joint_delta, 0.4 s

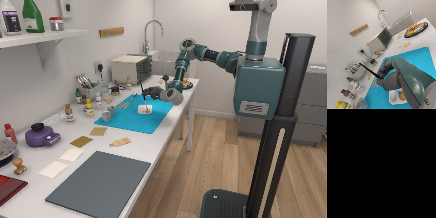R joints 102 24 -131 117 -156 109 37, 589 -126 125, 96 8 -25, 8 -100 1, 4, tips 15 37 124, 24 56 125, 6 56 125, -10 43 56, -22 42 51. Torso joints 555. Base. Camera 146 957 554, 26 -87 -41, -96 -29 1

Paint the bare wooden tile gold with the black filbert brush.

R572606511564547500462496t501516494i498492497m500492496r500500500l500500500 B500500500
